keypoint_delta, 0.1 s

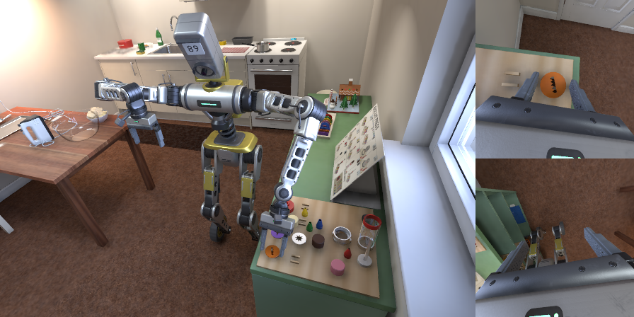R -412 525 882, 0 100 0, -94 0 35, 110. L 40 798 541, -26 82 -52, -90 0 44, 60. Base. Camera 831, -6 59 81, 100 10 0

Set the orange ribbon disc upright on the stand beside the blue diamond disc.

R500500500 L500500500504500498496500502 B500500500
